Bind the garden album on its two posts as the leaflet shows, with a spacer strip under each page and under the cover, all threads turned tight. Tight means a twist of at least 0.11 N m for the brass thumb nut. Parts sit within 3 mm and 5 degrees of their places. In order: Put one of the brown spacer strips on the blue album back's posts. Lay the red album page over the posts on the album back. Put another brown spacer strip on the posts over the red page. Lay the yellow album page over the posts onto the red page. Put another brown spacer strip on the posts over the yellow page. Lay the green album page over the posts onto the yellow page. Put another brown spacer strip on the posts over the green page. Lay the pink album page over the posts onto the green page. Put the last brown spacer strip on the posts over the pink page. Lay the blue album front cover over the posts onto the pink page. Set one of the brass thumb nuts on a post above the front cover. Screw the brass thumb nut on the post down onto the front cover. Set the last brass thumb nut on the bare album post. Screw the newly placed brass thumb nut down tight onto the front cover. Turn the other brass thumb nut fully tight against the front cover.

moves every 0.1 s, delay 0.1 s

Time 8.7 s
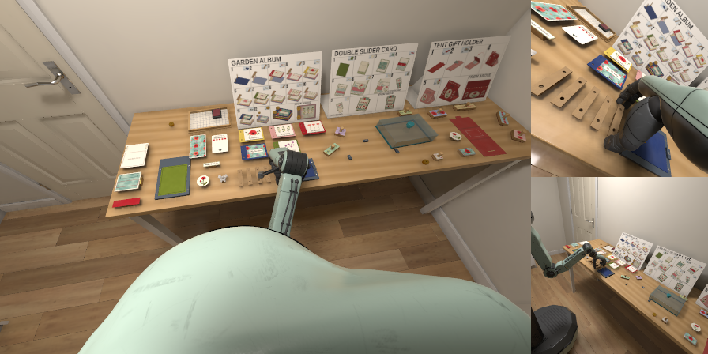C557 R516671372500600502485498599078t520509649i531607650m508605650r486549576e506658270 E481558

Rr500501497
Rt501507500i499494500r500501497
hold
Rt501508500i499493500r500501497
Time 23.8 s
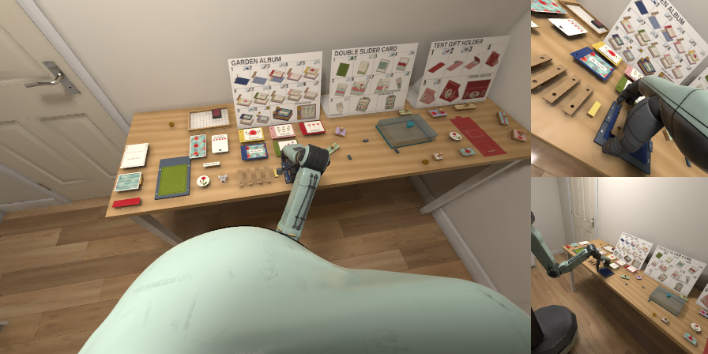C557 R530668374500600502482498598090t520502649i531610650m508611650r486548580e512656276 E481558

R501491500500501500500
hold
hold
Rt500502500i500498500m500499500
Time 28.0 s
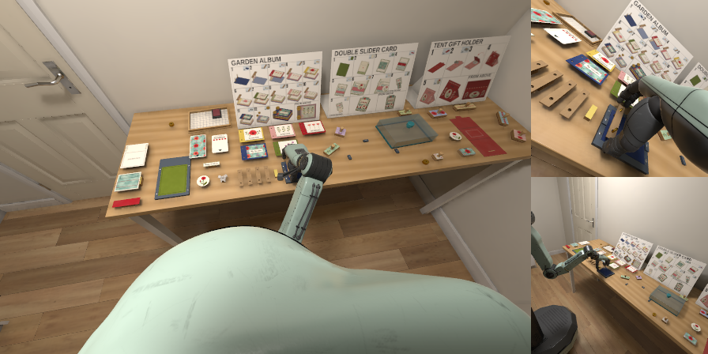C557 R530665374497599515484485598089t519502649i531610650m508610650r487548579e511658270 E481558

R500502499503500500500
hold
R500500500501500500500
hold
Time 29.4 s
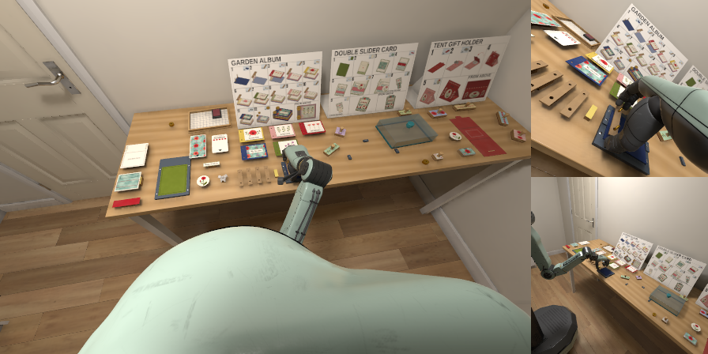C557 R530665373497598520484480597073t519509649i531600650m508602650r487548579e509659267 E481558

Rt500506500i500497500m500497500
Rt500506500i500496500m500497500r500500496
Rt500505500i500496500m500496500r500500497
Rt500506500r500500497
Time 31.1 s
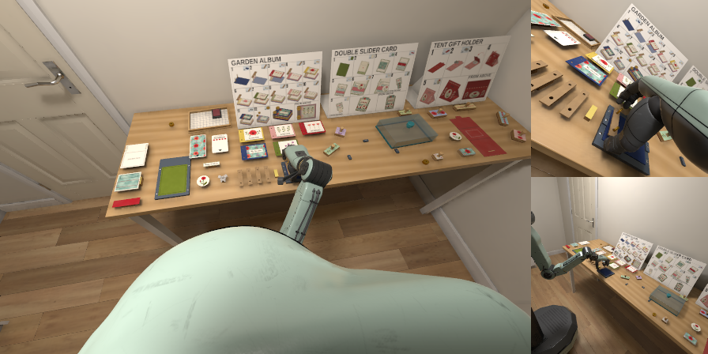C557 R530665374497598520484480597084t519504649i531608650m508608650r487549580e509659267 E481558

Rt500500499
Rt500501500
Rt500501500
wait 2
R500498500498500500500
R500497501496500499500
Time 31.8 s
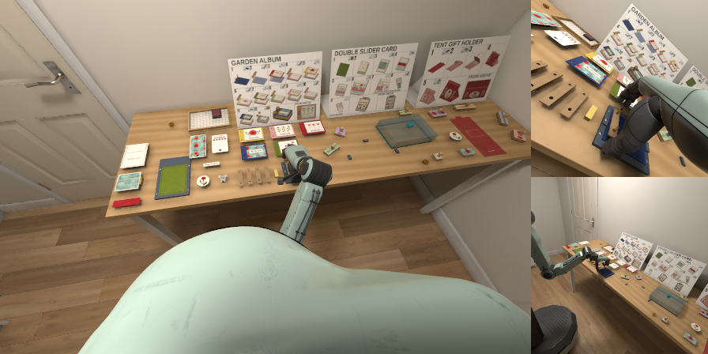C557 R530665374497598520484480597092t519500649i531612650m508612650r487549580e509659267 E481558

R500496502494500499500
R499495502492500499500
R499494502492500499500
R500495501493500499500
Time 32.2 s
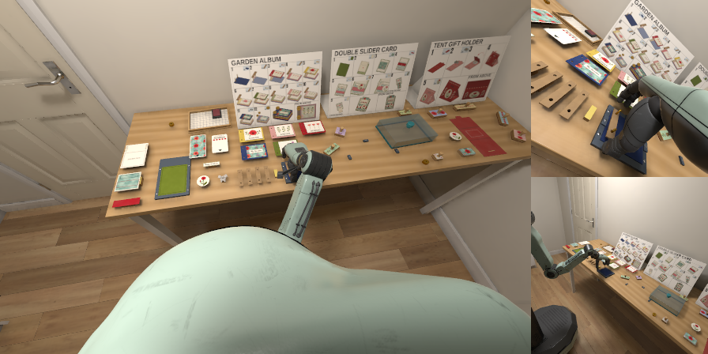C557 R530664374498599511484489598092t519500649i531612650m508612650r487549580e511657273 E481558

R500496501495500499500
R500497501497500499500
hold
R500499500499500500500
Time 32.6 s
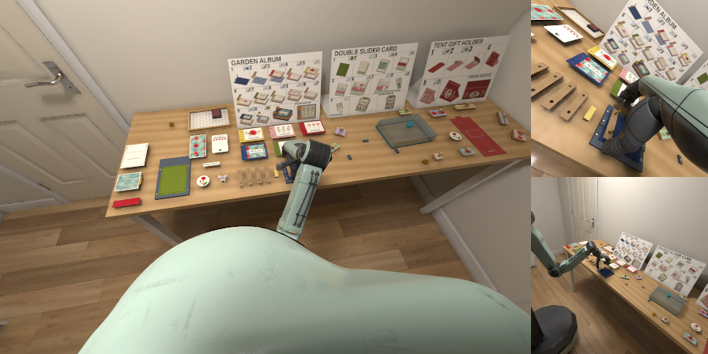C557 R530662374500600503484497599092t519500649i531612650m508612650r487549580e513656279 E481558

Rt500502500i500499500m500498500
Rt500505500i500496500m500495500
Rt500509500i500493500m500492500
Rt500511500i500490500m500490500
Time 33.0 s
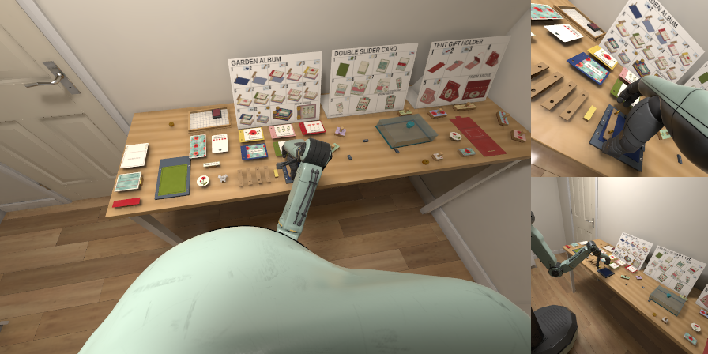C557 R530662374500600502484498599089t520502649i531610650m508610650r487549580e513655279 E481558

Rt500505500i500490500m500495500
Rt500504500i500496500m500495500
Rt500503500i500497500m500496500
Ri500499500m500498500r500500499
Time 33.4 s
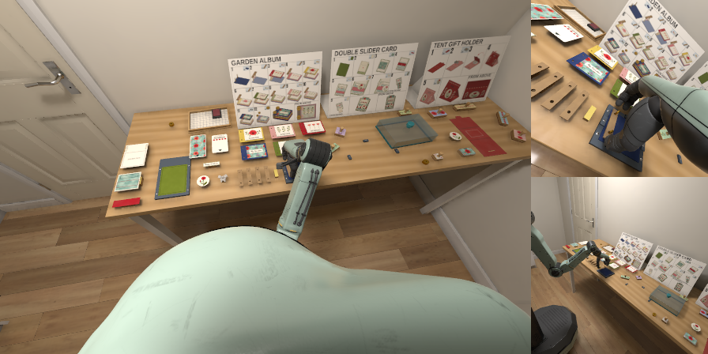C557 R530662374500600502484498599070t520511649i531599650m508601650r487549580e513655279 E481558

Rt499500500m500499500
Rt500501500m500499500
Rt500505500i500498500m500497500r500500499
R500503500t500501500i500499500m500499500r500500501
R500505500r500500501
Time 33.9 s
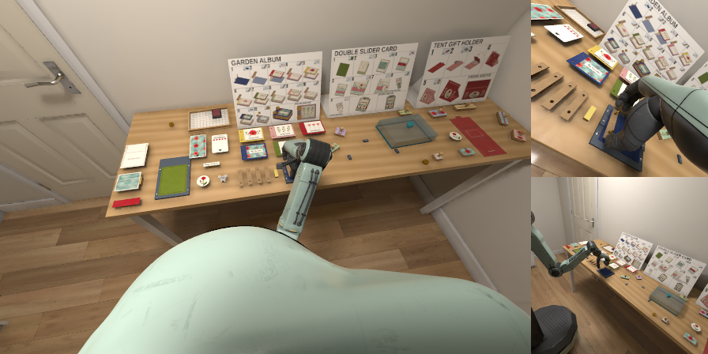C557 R530662374500600502484498599064t519515649i531598650m508598650r487549579e513655279 E481558

R500506500
R500507500
R500507500
R500507500
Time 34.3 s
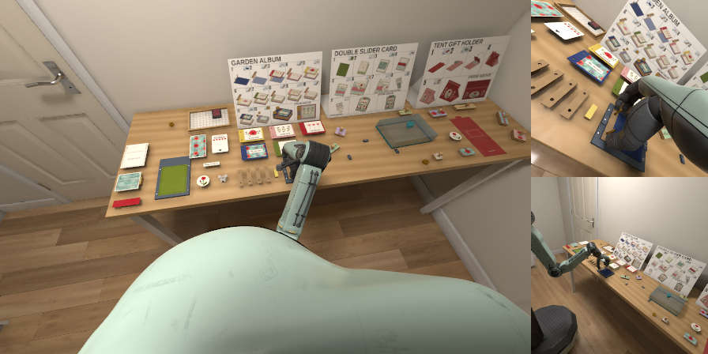C557 R530664374500600502484498599064t519515649i531597650m508597650r487549580e513656278 E481558

R500507500
R500505500
R500503500
hold
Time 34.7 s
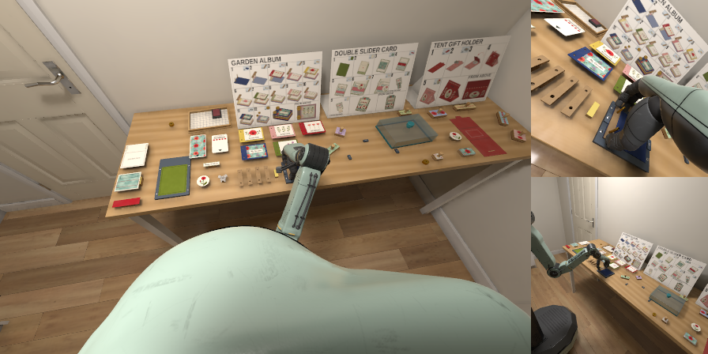C557 R530667374500600502484498599064t519515649i531597650m508597650r487549580e512656277 E481558

hold
hold
hold
hold
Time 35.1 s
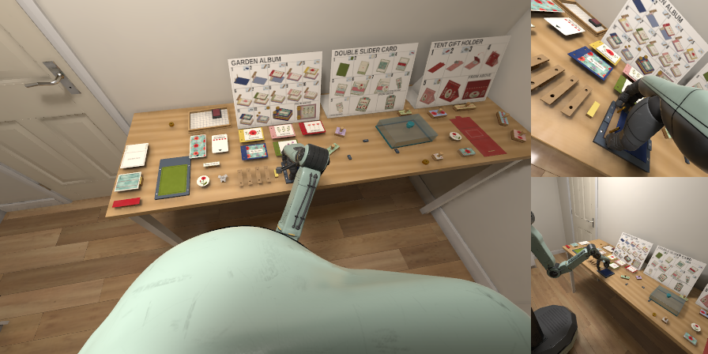C557 R530668374500600502484498599064t519515649i531597650m508597650r487549580e512656276 E481558

hold
hold
hold
R499492500t500498500i500502500m500502500
R500483501t500495500i500506500m500506500
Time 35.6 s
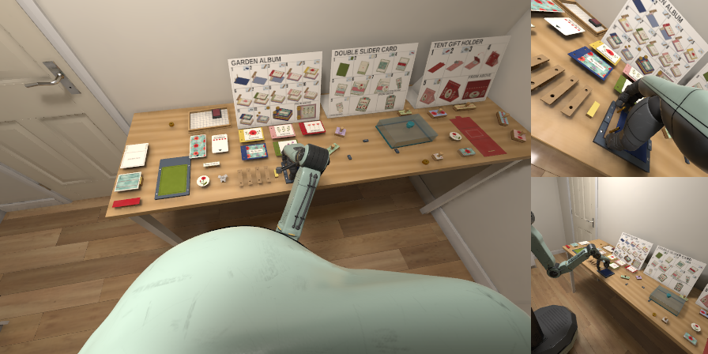C557 R530668374500600502484498599064t519515649i531597650m508597650r487549580e512656276 E481558

R502476505t500491500i500509500m500509500
R505474511t500489500i500510500m500511500
R512482525i500507500
R519493538
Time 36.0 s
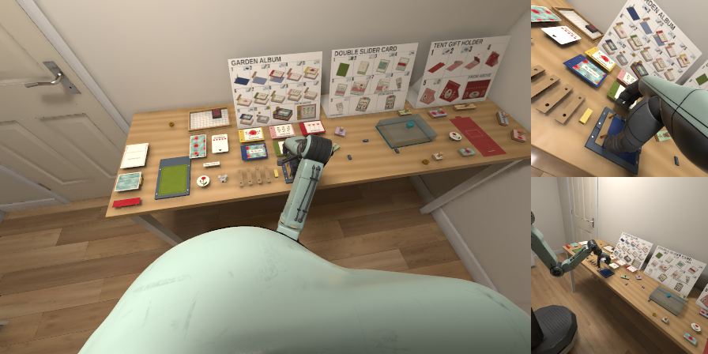C557 R531658377500600502484498599081t519506649i531606650m508606650r487549580e515654283 E481558

R522498546
R523500549
R523500550
R523499549
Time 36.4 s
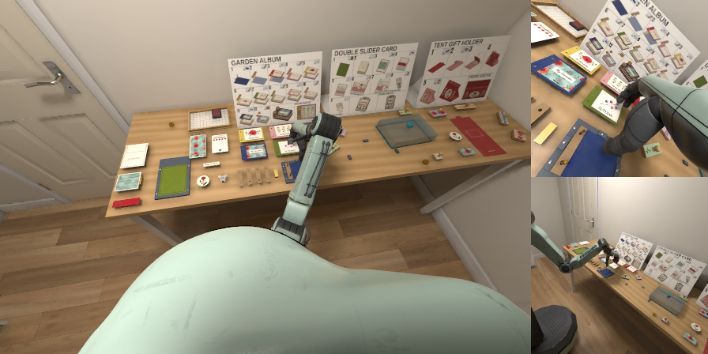C557 R540656395500600501484499599089t519502649i531610650m508610650r487549580e522645299 E481558

R523499548
R523500546
R521500542
R518500538502500499500
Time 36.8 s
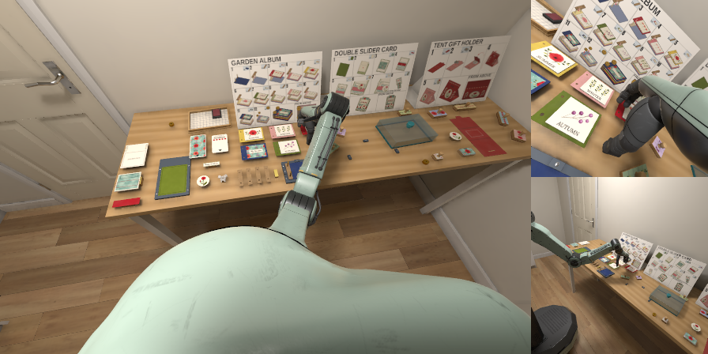C557 R550656417499600500484499599089t519502649i531610650m508610650r487549580e529632314 E481558

R517500536
R515502532
R513504527
R509507517
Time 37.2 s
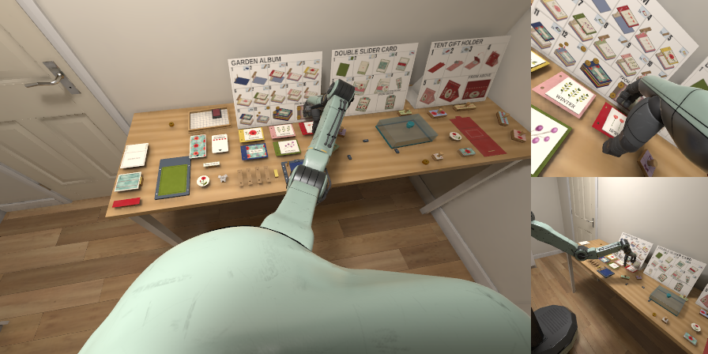C557 R558656433500600501483499599089t519502649i531610650m508610650r487549580e534616326 E481558

R505507508
R502505503
R500502501
hold
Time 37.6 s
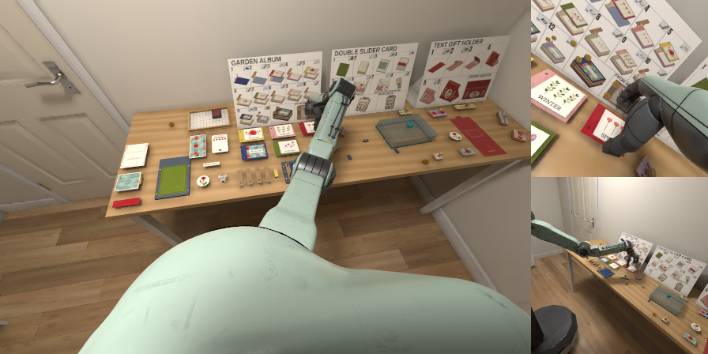C557 R560659438500600502483498599089t519502649i531610650m508610650r487549580e536610329 E481558

hold
hold
R499507499
R499514497500500501500
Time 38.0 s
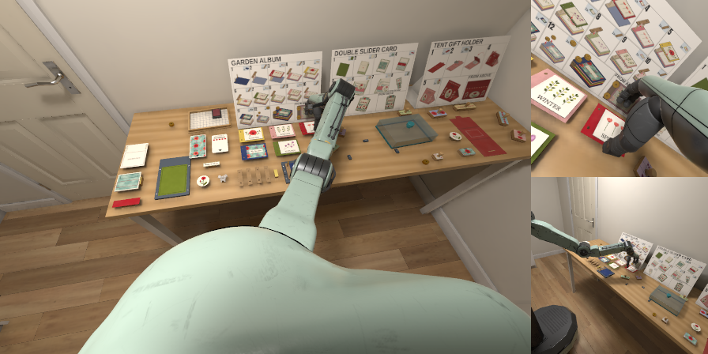C557 R560659438500600502484498599089t519502649i531610650m508610650r487549580e536611329 E481558

R499519497
R500520498
R499515499
R499509500
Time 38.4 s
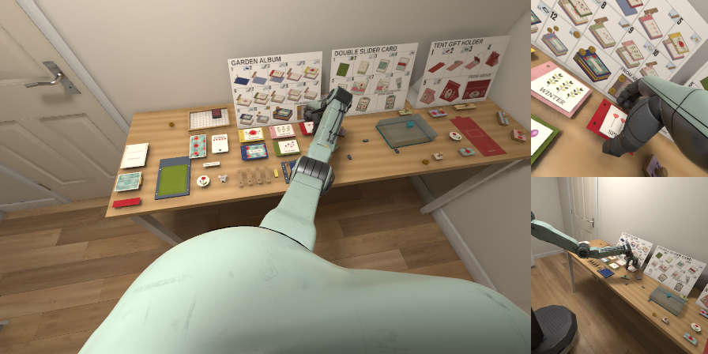C557 R560667437499600502484498599089t519502649i531610650m508610650r487549580e535613328 E481558

R499504500
hold
hold
Rt500502500m500498500
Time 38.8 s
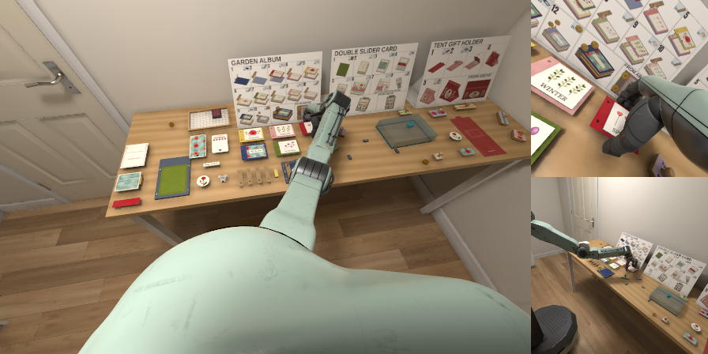C557 R559669437499600502484498599089t519502649i531610650m508610650r487549580e535613328 E481558

Rt500505500i500496500m500495500
Rt500509500i500493500m500492500
Rt500505500i500490500m500495500
Rt500499500i500497500m500499500
Rt500504501i500501500m500499500r500500499
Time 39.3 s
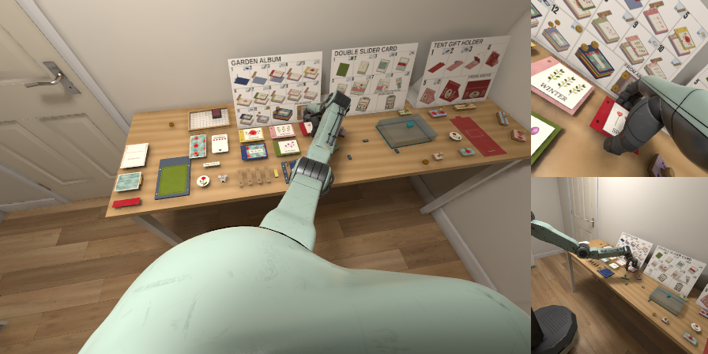C557 R559669437499600502484498599079t519506649i531604650m508605650r487549580e535613328 E481558

Rt501508501m500498500r500500496
Rt501508500
Rt500505500i499498500r500500496
Rm500496500r500500497
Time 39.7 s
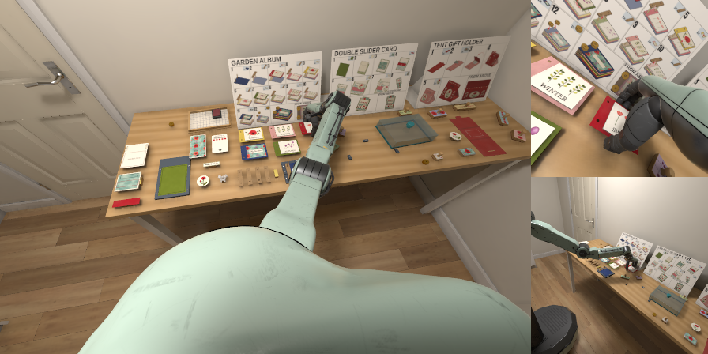C557 R559669437499600502484498599079t520508649i531606650m508606650r487549576e535613328 E481558

Rm500496499r500500497
Ri500498500r500500497
hold
R500499500m500497500r500501498
